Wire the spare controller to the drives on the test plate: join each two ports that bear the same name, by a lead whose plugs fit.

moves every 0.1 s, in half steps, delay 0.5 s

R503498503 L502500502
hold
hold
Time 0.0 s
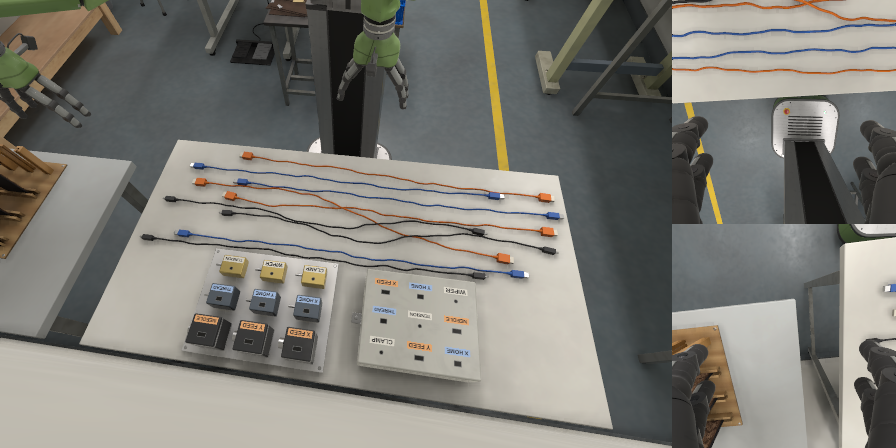C562 R328631397500600500597500477126t518426647i518574647m482574647r482426647e388577445 L517631405500600500403500523126t518574647i518426647m482426647r482574647e546594472

R504496501
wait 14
L504500499t500499500i500501500m500501500r500499500
R506502501501494504500t500506500i500494500m500494500r500506500 L510502490500496500500t500494500i500506500m500506500r500494500
R508506500502488508500t500512500i500489500m500489500r500511500 L515506476500490500500t500488500i500512500m500512500r500488500
R511508502503480514500t500511500i500489500m500489500r500511500 L519510467500480498500t500489500i500511500m500511500r500489500
R510508500506474517500t500509499i500490499m500490499r500510499 L521510465497474497500t500491500i500511500m500511500r500489500
R512510499508472519500t500506500i500489500m500489500r500511500 L524510462497470497500t500494500i500511500m500511500r500489500
R512508499508470519500t500505500i500489500m500489500r500511500 L526512459497468497500t500495500i500511500m500511500r500489500
R511510502510470518500t500505500i500488500m500488500r500512500 L526512459497468497500t500495500i500511500m500511500r500489500
R510510500513470520500t500507500i500489498m500489498r500511498 L525510457497468495500t500493500i500511497m500511497r500489497
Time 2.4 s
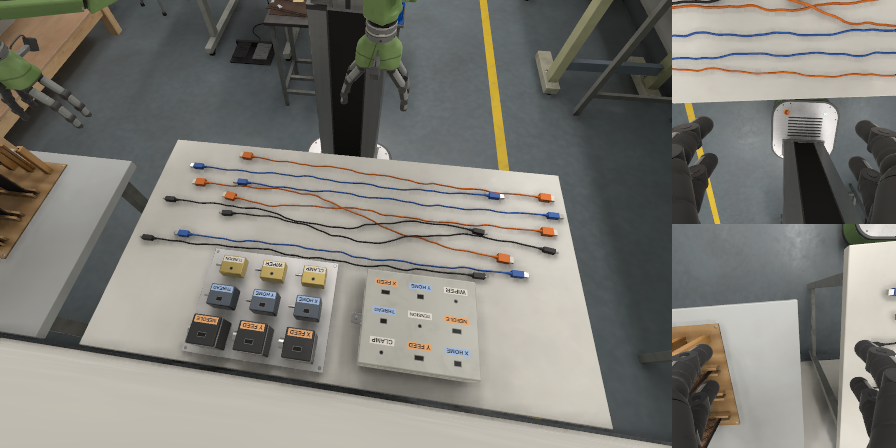C562 R328632397496600501598504483114t518435647i518565647m482565647r482435647e391582445 L519632401500600500402500518113t518565647i518435647m482435647r482565647e545595468

R512508497513470520500t500508500i500489493m500489493r500511493 L524510460497468495500t500492500i500511493m500511493r500489493e494506466
R510508498512470518500t500508500i500488487m500488487r500512487 L524512460495468497500t500492500i500512487m500512487r500488487e495504468
R510508498514470517500t500509497i500488486m500488486r500512486 L526512459495468497500t500491497i500512487m500512487r500488487e497502468
R512510497517470519500t500509493i500489491m500489491r500511491 L526510459495468497500t500491493i500511491m500511491r500489491e497500468
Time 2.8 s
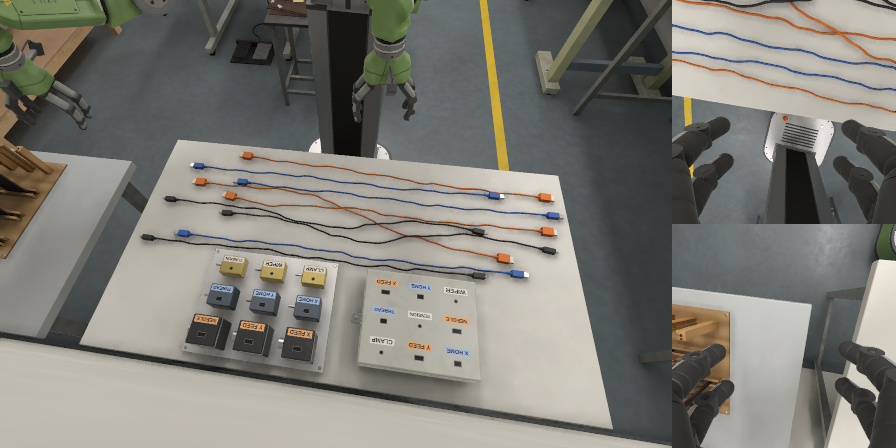C562 R330634397484599504599516502095t518443647i518554647m482554647r482446647e396589445 L523634394503600500400503498094t518557647i518447647m482447647r482553647e544597463

R514508497519470518500t500509490i500497496m500497496r500503496 L524510462495468495500t500491490i500503496m500503496r500497496e497500468
R512508497519472518500t500511487i500497499m500497499r500503499 L524512462495468495500t500489487i500502499m500502499r500498499e497504470
R512508497519472518500t500511491i500497500m500497500r500503500 L526512461493468497500t500490491i500503500m500503500r500497500
R512510497520474516500t500508495i500497500m500497500r500503500 L524510462493468497500t500492495i500503500m500503500r500497500
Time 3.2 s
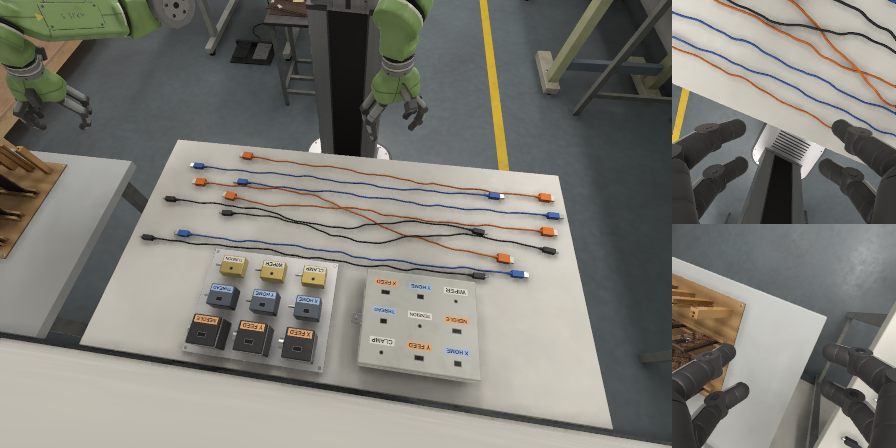C562 R331637396468594507591529529066t518453647i518535637m482535637r482465637e404597445 L529637383507600499404506471065t518546647i518465637m482465637r482535637e542598454

R512508497522474515500t500501503i500494498m500494498r500506498 L522510462493468497500t500499503i500506498m500506498r500494498
R513508495522474517500t500508499i500480490m500480490r500520490 L522512462493468497500t500491499i500520490m500520490r500480490
R513510495522476517500t500498498i500501500m500501500r500499500 L524512462495468495500t500502498i500499500m500499500r500501500
R513508495524476517500t500501498i500506503m500506503r500494503 L524510462495468495500t500499498i500494503m500494503r500506503
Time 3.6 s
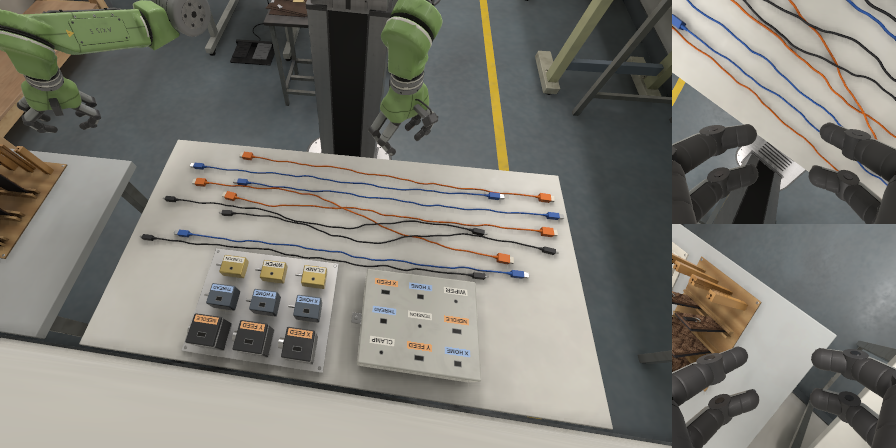C562 R332639395455589511580535549047t518465636i518529631m482529631r482471631e410601446 L533640375510600499413508451047t518534636i518471631m482471631r482529631e542598449

R513510495526476515500 L522510462493468497500t500502499
R513510495526478515500t500501500 L521510465491468498500
R514510497526478517500 L523510464491470496500
R514510497526478517500 L521510465493468497500
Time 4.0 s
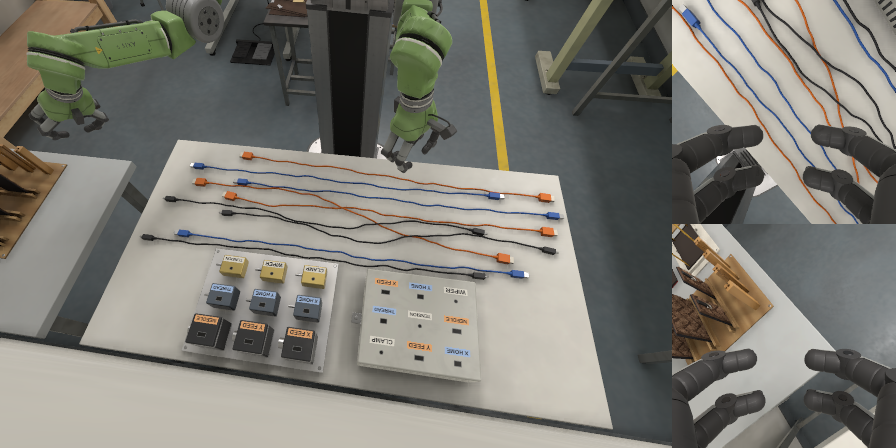C562 R334641394442580514563534570031t518473633i518520628m482520628r482480628e416606447 L538642366512599497427507432030t518527633i518480628m482480628r482520628e541600442

R513510495528480514500 L521510465493468497500
R513512495528482514500 L520510463491470498500
R511510495525484513500 L519510465491474498500
R510510498521488512500 L518510469493478497500
